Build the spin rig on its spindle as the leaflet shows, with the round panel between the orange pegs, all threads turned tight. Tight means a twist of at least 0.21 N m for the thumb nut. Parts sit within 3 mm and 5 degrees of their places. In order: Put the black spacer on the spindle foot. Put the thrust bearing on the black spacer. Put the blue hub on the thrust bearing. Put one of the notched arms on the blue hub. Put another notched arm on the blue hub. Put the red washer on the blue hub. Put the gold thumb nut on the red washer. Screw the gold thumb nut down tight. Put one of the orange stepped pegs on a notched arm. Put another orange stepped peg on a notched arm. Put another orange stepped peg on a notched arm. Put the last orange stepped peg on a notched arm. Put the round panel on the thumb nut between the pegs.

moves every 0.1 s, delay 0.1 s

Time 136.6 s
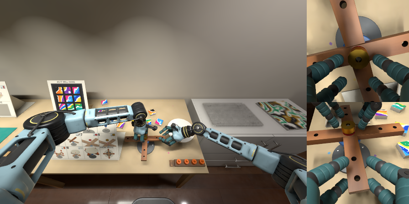C543 R517648327419557510513500599022t519481631i519519631m481520631r481480631e610592267 L485645327500600500486500401039t519527631i519473631m481475630r481525631e419574292 E500543

L504500488500426499500
L505500489500425500500r500501500
L507499490500426500500m500499500
L509499492501426500500
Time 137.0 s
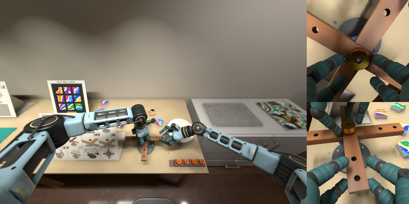C543 R517648327419557510513500599022t519481631i519519631m481520631r481480631e610592267 L486645323500600500563500422038t519527631i519473631m481474631r481526631e418577291 E500543

L511500494501426500500
L512500497501425500500
L512500499500425500500
L511499502500425500500
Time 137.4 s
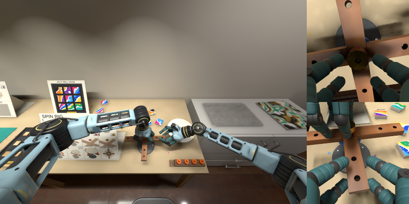C543 R517648327419557510513500599022t519481631i519519631m481520631r481480631e610592267 L490645321500600500600500494038t519527631i519473631m481473631r481527631e420581290 E500543

L510499504500426500500
L508500506501426500500e513515497
L507500508501426500500e513516496
L505500509501425500500
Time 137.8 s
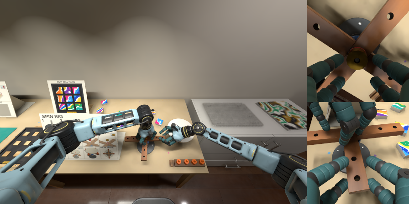C543 R517648327419557510513500599022t519481631i519519631m481520631r481480631e610592267 L493645323500600499572500570038t519527631i519473631m481473631r481527631e424585290 E500543

L503500510501425500500
L501500510501425500500
L499499511501426500500
L496500510500426500500
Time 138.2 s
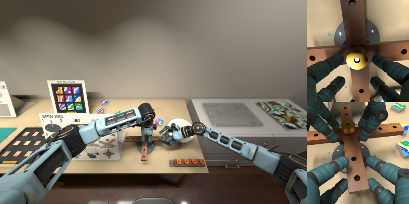C543 R517647327419557510513500599022t519481631i519519631m481520631r481480631e610592267 L494645326500600500496500600038t519527631i519473631m481473631r481527631e428590289 E500543

L493499509500426500500
L491500507501426500500
L490500505501426500500
L489500504501430500500
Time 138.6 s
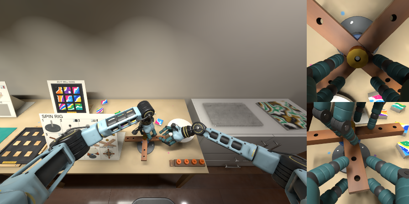C543 R517647327419557510513500599022t519481631i519519631m481520631r481480631e610592267 L492645330500600500418500557038t519527631i519473631m481473631r481527631e430594286 E500543

L490500502500439500500
L492499501500455500500
L495499500500473500500
hold
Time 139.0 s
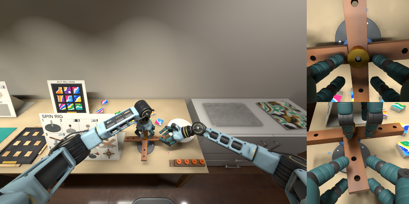C543 R517647327419557510513500599022t519481631i519519631m481520631r481480631e610592267 L490645331500600500400500500038t519527631i519473631m481473631r481527631e430597284 E500543

L499500499
hold
hold
L499500498t500495501i500506500m500505500r500495500
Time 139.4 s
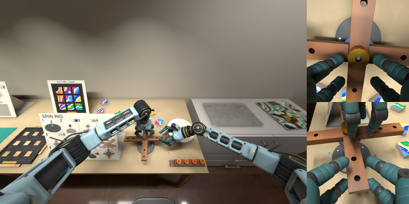C543 R517647327419557510513500599022t519481631i519519631m481520631r481480631e610592267 L489645331500600500401500489038t519527631i519473631m481473631r481527631e430597284 E500543

Lt500490501
Lt500496500i500506500r500494500
L499499498501500500500t500498500i500506500m500505500r500494500
L500501499i500501500
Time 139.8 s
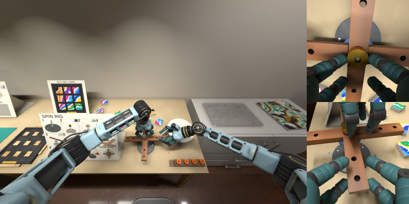C543 R517647327419557510513500599022t519481631i519519631m481520631r481480631e610592267 L489645331500600500401500489028t519522631i519478632m481478631r481522631e429597284 E500543

L500502499501503500500t500493498i500508497m500506498r500493497
L502502499500514500500t500484495i500520492m500518493r500482492
L504501498500529500500t500478491i500531485m500527487r500473486
L507501497500547500500i500529486m500521489r500479489
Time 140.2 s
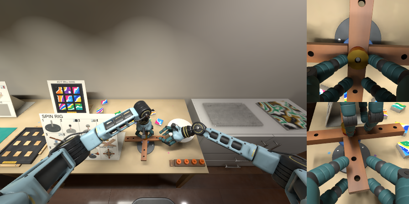C543 R517647327419557510513500599022t519481631i519519631m481520631r481480631e610592267 L490646331500600500400500497024t519520631i519480631m481490627r481509627e429597284 E500543

L509501496500561500500t500483493i500526489m500509496r500491496
L509500494500569500500t500486495i500523491m500505498r500495498
L509500492500573500500t500487496i500520492m500503499r500497499
L507500490500574500500t500488496i500519493m500502499r500498499
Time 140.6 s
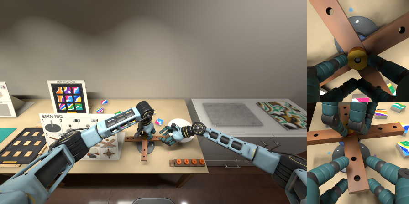C543 R517648327419557510513500599022t519481631i519519631m481520631r481480631e610592267 L493646330500600500419500559024t519519630i519480631m481493626r481505626e429594286 E500543

L505500489500574500500t500489496i500518493m500501499r500499499
L502500488500574500500t499489497i500517494m500501500r500499500
L500500487500574501500t499490497i500516494m500501500r500500501
L498500488500575501500r500499500
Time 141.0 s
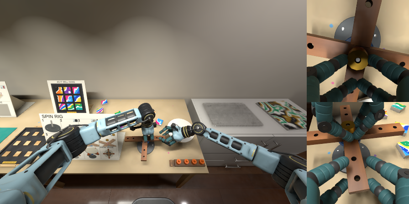C543 R517647327419557510513500599022t519481631i519519631m481520631r481480631e610592267 L494646326500600501489499599024t519520631i519480631m481492627r481506626e428590288 E500543

L496501488499575501500r500499500e492491502
L493500489499575500500i500515495m500500499r500500499
L491500491499574500500
L489500493499574500500t500491497i500514495m500499500r500501500
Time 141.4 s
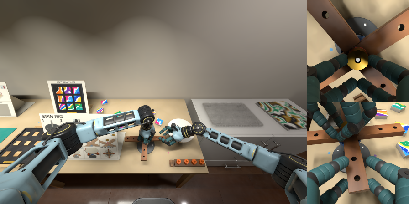C543 R517648327419557510513500599022t519481631i519519631m481520631r481480631e610592267 L493646322500600501574500568024t518520631i519480631m481492627r481507626e424586290 E500543

L488501495499574500500t500490497i500516495m500501500r500499500
L488501497500575500500t500489496i500518493m500503499r500497499
L487501499499575500500t500488496i500519493m500504499
L488500502499575500500i500518493m500503499
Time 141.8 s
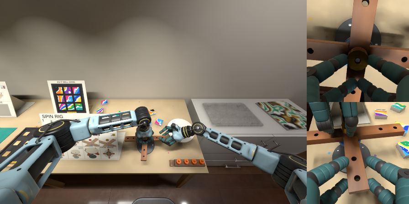C543 R517648327419557510513500599022t519481631i519519631m481520631r481480631e610592267 L490646321500600501600500502024t518520631i519480631m481492627r481506626e421582290 E500543

L488500504499575500500
L490500506500575500500m500502499r500498499
L491500508500574500500
L493500510500574501500t501490497i499517494
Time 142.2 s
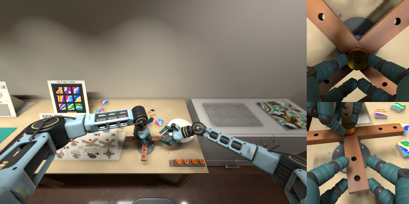C543 R517648327419557510513500599022t519481631i519519631m481520631r481480631e610592267 L487646323500600500568500427024t518520630i519480631m481493627r481506626e418578291 E500543

L496501511500574501500
L499500512500575501500
L501501511499573500500
L502500510499566500500
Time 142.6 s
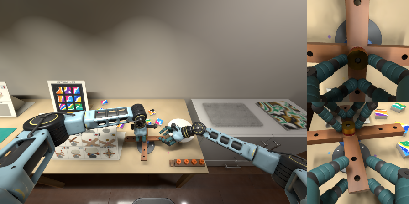C543 R517648327419557510513500599022t519481631i519519631m481520631r481480631e610592267 L485646326500600500493500400024t519520631i519480631m481493627r481506626e419575292 E500543

L503500508500554500500
L503500504500536500500
Li499517494m500501500r500499500
hold
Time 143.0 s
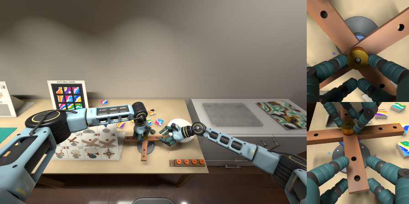C543 R517648327419557510513500599022t519481631i519519631m481520631r481480631e610592267 L486646329500600500440500420024t519520631i519480631m481493627r481506626e420573293 E500543

hold
Li499517494m500501499
Li499516494
Lt500495499i500508498r500499500
L500498499t500501500i500501500m500500501r500501500
Lt500502500i500498500m500498501r500502500
Lt500504500i500496500m500496501r500504501
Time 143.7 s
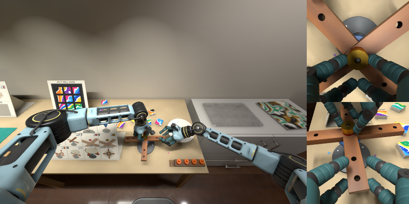C543 R517648327419557510513500599022t519481631i519519631m481520631r481480631e610592267 L486646329500600500437500422026t519521631i519479631m481492627r481507627e421572293 E500543

L499498498501493500500t500507500i500493500m500488502r500513502
L497498496501480500500m500486503r500515503
L496499494501462500500t499502500i500498500m500487502r500514503
L496500491500446500500m500491502r500509502
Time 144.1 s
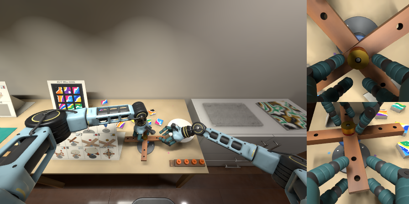C543 R517648327419557510513500599022t519481631i519519631m481520631r481480631e610592267 L486645328500600500443500418038t519527631i519473631m481483629r481517629e420572293 E500543

L497500489500435500500r500506501
L499500488500429500500m500497501
L501500488500426500500
L504499488501426499500
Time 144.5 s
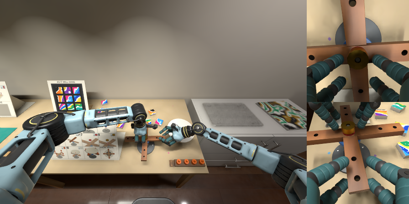C543 R517648327419557510513500599022t519481631i519519631m481520631r481480631e610592267 L485646325500600500505500400038t518527631i519473631m481474631r481526631e418574292 E500543

L505500489501426500500m500499500
L507499490501426500500
L509500492500425500500
L511500494500425499500
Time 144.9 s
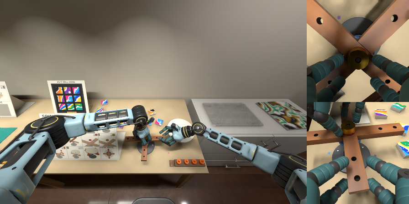C543 R517648327419557510513500599022t519481631i519519631m481520631r481480631e610592267 L487645322500600500583500444038t518527631i519473631m481473631r481527631e419579291 E500543

L512500497501425499500
L512499499501426500500
L511500502501426500500
L510500504500426500500
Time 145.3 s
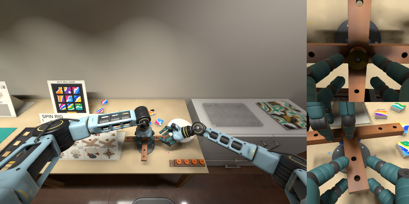C543 R517648327419557510513500599022t519481631i519519631m481520631r481480631e610592267 L491645321500600500599500514038t518527631i519473631m481473631r481527631e421582290 E500543

L509500506501425499500
L507499507501425499500
L505499509501426500500
L503499510500426500500
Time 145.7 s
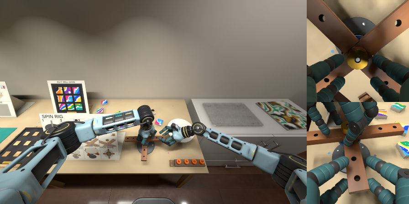C543 R517648327419557510513500599022t519481631i519519631m481520631r481480631e610592267 L494645323500600500556500583038t518527631i519473631m481473631r481527631e425586290 E500543

L501500511500426500500
L499500510501426500500
L496500510501426500500e507515493
L493500509501425500500
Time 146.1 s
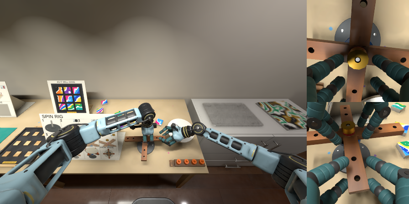C543 R517648327419557510513500599022t519481631i519519631m481520631r481480631e610592267 L494645327500600500477500597038t518527631i519473631m481473631r481527631e428589289 E500543

L491500508501425499500
L490500506501426499500
L490500503500431500500
L490499501500440500500
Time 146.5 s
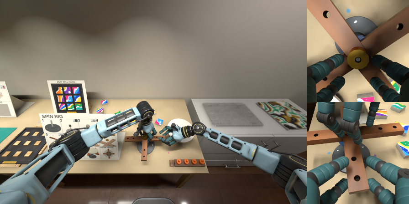C543 R517648327419557510513500599022t519481631i519519631m481520631r481480631e610592267 L492645330500600500413500549038t518527631i519473631m481473631r481527631e429594286 E500543

L492499500500455500500
L495500500501473500500
hold
L499500499500496500500
